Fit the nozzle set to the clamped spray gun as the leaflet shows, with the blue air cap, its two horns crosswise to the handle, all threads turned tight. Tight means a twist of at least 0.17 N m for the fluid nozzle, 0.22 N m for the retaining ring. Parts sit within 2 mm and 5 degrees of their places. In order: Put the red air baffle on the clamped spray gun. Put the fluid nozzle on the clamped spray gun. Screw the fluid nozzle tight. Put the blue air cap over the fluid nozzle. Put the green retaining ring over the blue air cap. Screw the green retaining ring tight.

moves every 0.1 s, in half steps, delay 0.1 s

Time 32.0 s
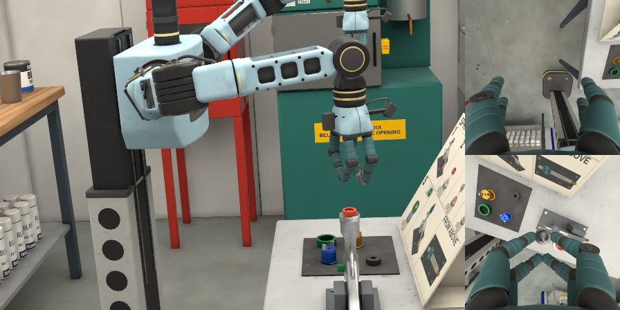C516 R545604588500600500556500417020t519483631i519519631m481507627r481493627e470561595 L575583754500600500483500402112t519566631i519434631m481434631r481566631e521540807

R462504404498382502500
R474526434498412500500
R484534462498446500500
R490530482498472500500t500508497r500500499
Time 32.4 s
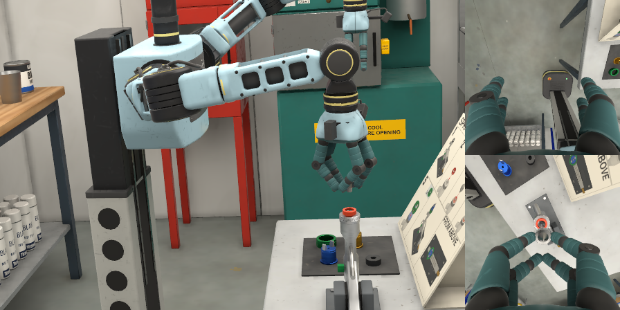C516 R541608577500600500588500452020t519483631i519519631m481507628r481493628e467564594 L576583754500600500483500402112t519566631i519434631m481434631r481566631e521540807

R495518493i500487496m500500499
Rr500499500
R498502500i500486495r500501500
Rt500510497i500484494m500497499r500503499
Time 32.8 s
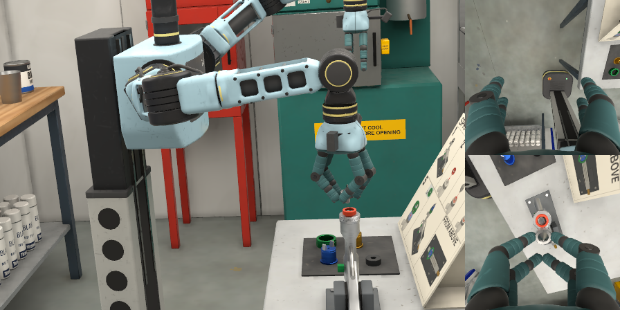C516 R541610576500600500589500455020t519483631i519519631m481507627r481492627e467565594 L576583754500600500483500402112t519566631i519434631m481434631r481566631e521540807

Ri500482493m500496498r500505498
Rt500511496
Rm500497499
Rt500510496i500483494r500503499
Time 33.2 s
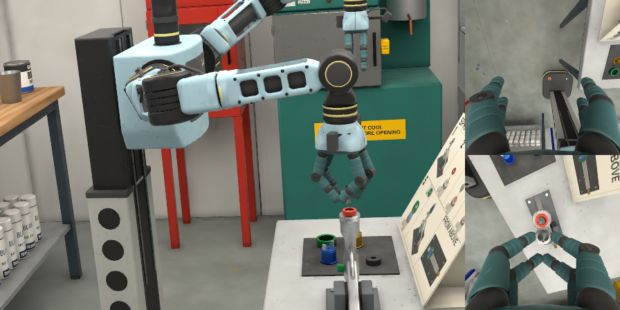C516 R541610576500600500589500455019t519484631i519519631m481506627r481493627e467565594 L576583754500600500483500402112t519566631i519434631m481434631r481566631e521540807

hold
hold
R497500505
R499502506
R500506510
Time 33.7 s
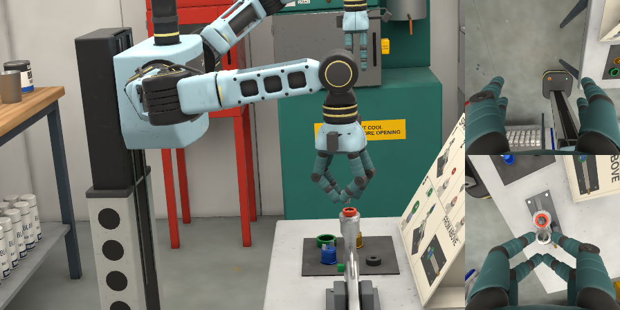C516 R541610576500600500589500455019t519484631i519519631m481507627r481493627e467565594 L576583754500600500483500402112t519566631i519434631m481434631r481566631e521540807

R500506512502500498500
R500506512
R500506512
R502506510
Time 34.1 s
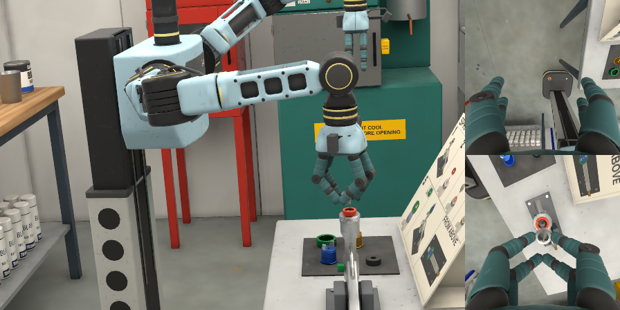C516 R542612578501600500589500455019t519484631i519519631m481507627r481493627e466565593 L576583754500600500483500402112t519566631i519434631m481434631r481566631e521540807

R502508512
R502508510
R500510510
R499510506
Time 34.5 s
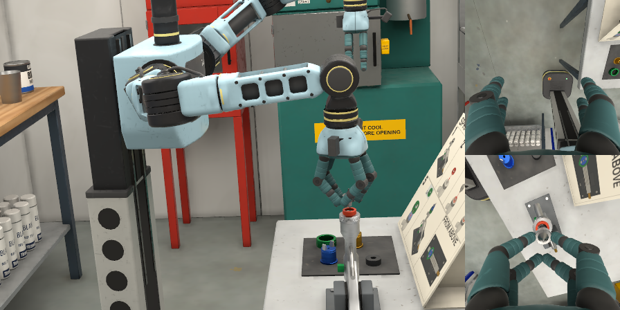C516 R542613579501600500589500455019t519484631i519519631m481507627r481493627e467566593 L576583754500600500483500402112t519566631i519434631m481434631r481566631e521540807

R497510505
R496510503
R498508502
R498506502
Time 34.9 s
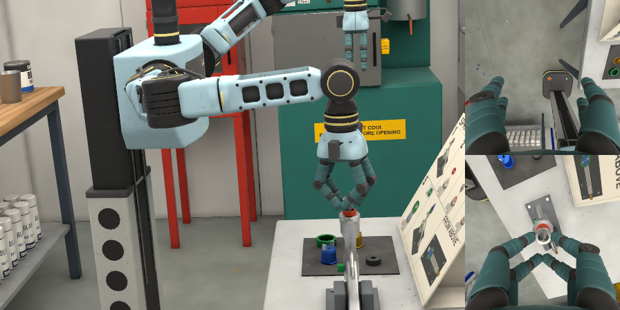C516 R542615579501600500589500455019t519484631i519519631m481507627r481493627e466566593 L576583754500600500483500402112t519566631i519434631m481434631r481566631e521540807

R498506502
R498506502
R498506502
hold
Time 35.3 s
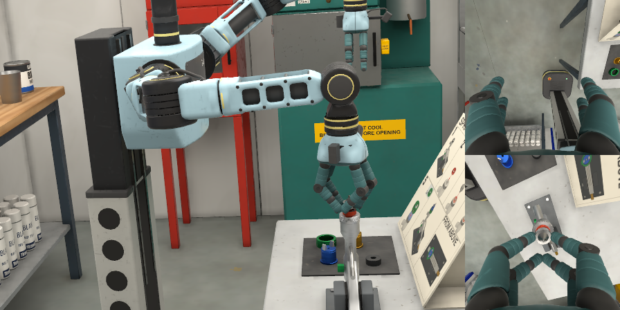C516 R542616579501600500589500455019t519484631i519519631m481507627r481493627e466567593 L576583754500600500483500402112t519566631i519434631m481434631r481566631e521540807

hold
hold
R491500506500548500500e494496499
R486500513500596500500e489494498
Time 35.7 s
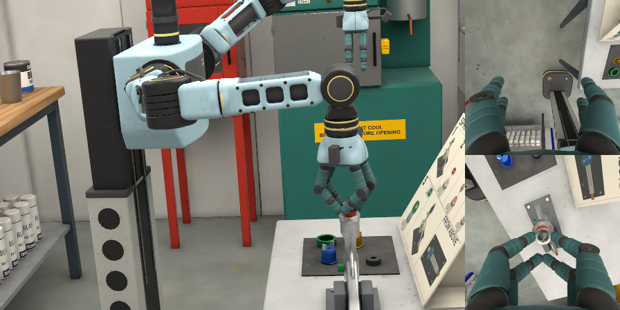C516 R542617579501600500583500445019t519483631i519519631m481507627r481493627e466567593 L576583754500600500483500402112t519566631i519434631m481434631r481566631e522540807

R484500520500636500500
R486500523500652500500
R491500526500656500500
R497498527500658500500
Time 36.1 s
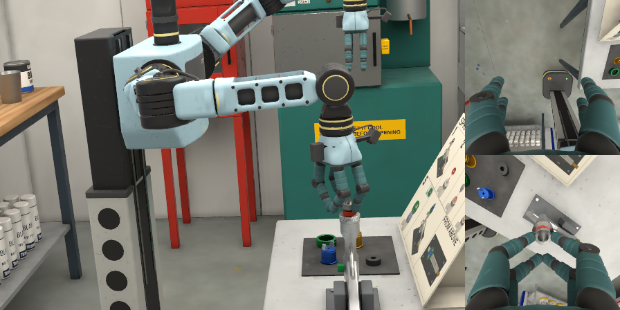C516 R540617583501600499516499401019t519483631i519519631m481506627r481493627e463566593 L575583754500600500483500402112t519566631i519434631m481434631r481566631e522540807

R501498526500658500500
R507498525500658500500e513492504
R513498522500656500500e515490505
R516498519500656500500e524484507
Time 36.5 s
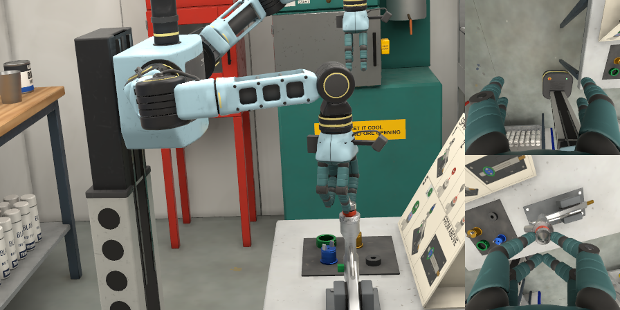C516 R541617586500600499442499418019t519483631i519519631m481506627r481493627e464566593 L575583754500600500483500402112t519566631i519434631m481434631r481566631e522540807

R519498515500656500500t500510497i501482493
R522498510500658500500
R523498504500658500500
R524498497500658500500
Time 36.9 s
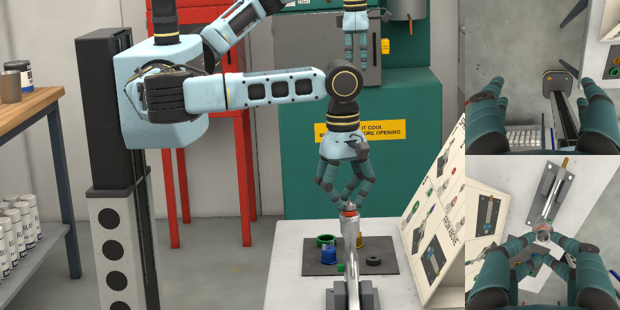C516 R545617588499600499400499492019t519483631i519519631m481506627r481493627e468564594 L576583754500600500483500402112t519566631i519434631m481434631r481566631e522540807

R521498494500658498500
R518498488500656498500i501483494m500498499r500502499e524488509
R515498483500656500500
R512498479500656500500t500509497i501484494
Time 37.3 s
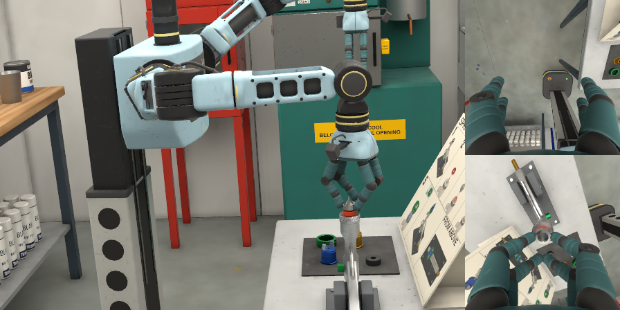C516 R549617586499600501438499579019t518483631i519519631m481507627r481493627e472563595 L576583754500600500483500402112t519566631i519434631m481434631r481566631e521540807

R506498478500658500500i501484494r500501499
R501498475498658500500i501484494m500499499
R495498476498658500500m500499500
R489498478498656500500
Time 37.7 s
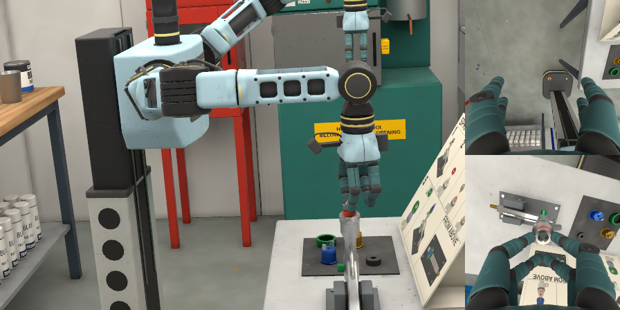C516 R549617583499600501511499599020t518483631i519519631m481507627r481493627e474563596 L576583754500600500483500402112t519566631i519434631m481434631r481566631e521540807

R485498478500656500500e494494499
R480498482500656500500i501483493m500497499r500503499
R477498486500656500500
R476498493500650500500
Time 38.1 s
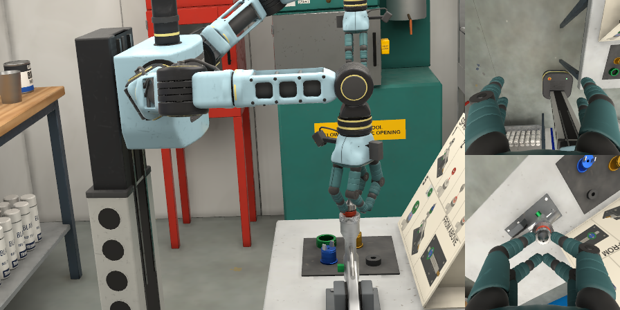C516 R547617579500600501583499555019t518483631i519519631m481507627r481493627e471562595 L576583754500600500483500402112t519566631i519434631m481434631r481566631e521540807

R481498496500608500500
R488498500500562500500
Ri500484494m500499499r500501499
hold
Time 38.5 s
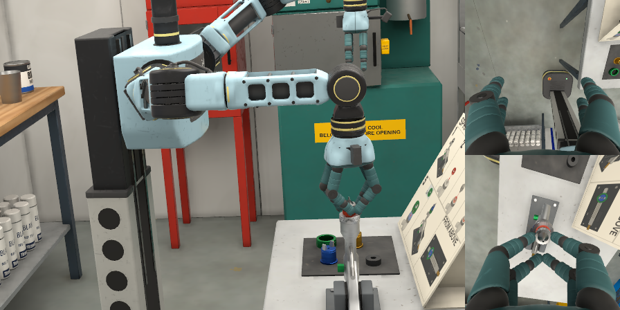C516 R545617579501600501599499511019t518483631i519519631m481507627r481493627e469563595 L576583754500600500483500402112t519566631i519434631m481434631r481566631e521540807

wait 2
Rt500505499i500492498m500499500r500501500
Rt500499500i500499500m500500501r500500501
Rt500498500i500502500m500502500r500498500
Rt500496500i500504500m500504500r500496500
Rt500496500i500504500m500505500r500495500
hold
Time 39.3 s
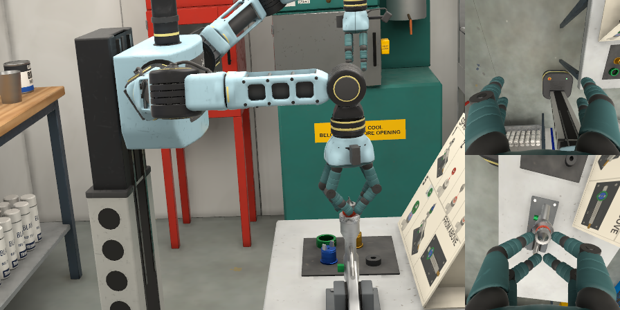C516 R545617579501600501599499510027t518479631i519522631m481510627r481490627e469563595 L576583754500600500483500402112t519566631i519434631m481434631r481566631e521540807

Ri500500499m500507502r500493502
Ri500499500m500508503r500492503
R502498502500472500500m500509503r500492503
R511500504500426500500m500507502r500494502
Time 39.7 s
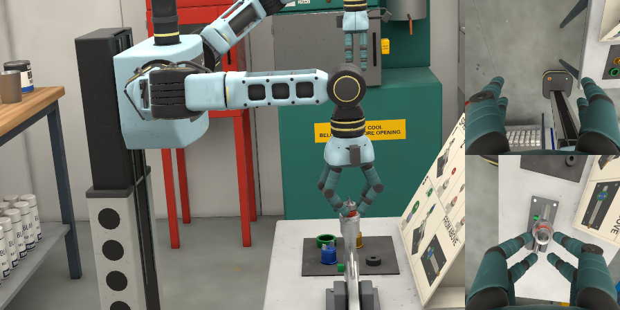C516 R545617579501600501599499513029t518478631i519523631m481517630r481482630e469563595 L576583754500600500483500402112t519566631i519434631m481434631r481566631e521540807

R518500509500380500500r500496501
R519500515498354500500m500503501
R518500521498344500500e522494510
R513498524498342498500
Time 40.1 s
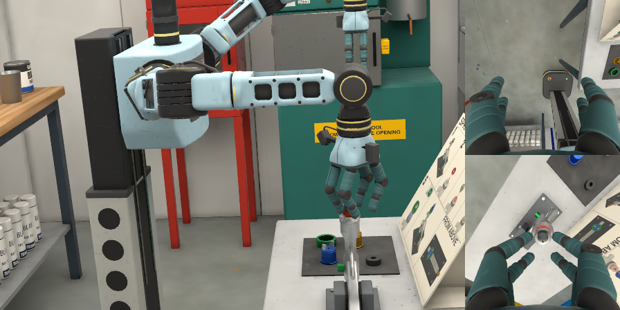C516 R548617580500600501566500575029t518478631i519522631m481522631r481479631e473563596 L576583754500600500483500402112t519566631i519434631m481434631r481566631e521540807

R507498527500340498500
R501498526500340500500
R495498525500340500500
R491498526500340500500
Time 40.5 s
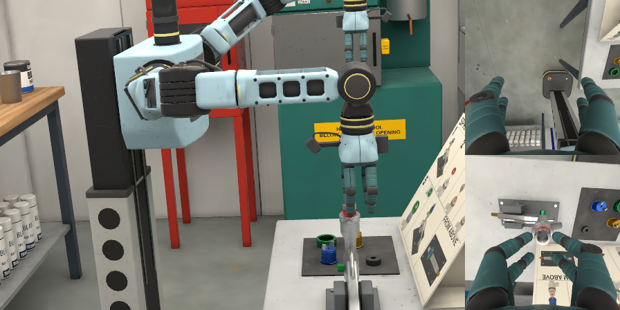C516 R549617584500600500472500596029t518478631i519522631m481522631r481478631e473563596 L576583754500600500483500402112t519566631i519434631m481434631r481566631e521540807

R485498525500340500500e489498496
R482498522500340500500
R477498517500340500500
R474498511500340500500
